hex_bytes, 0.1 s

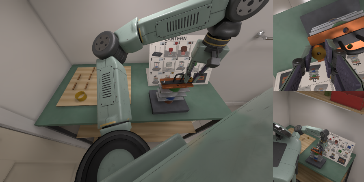R 241 282 293, 0 100 0, -96 0 29, 23. Base. Head -27 52. Camera 481, 0 79 62, 100 0 0

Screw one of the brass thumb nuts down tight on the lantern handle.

8008008007FF80386EE41800800800800800
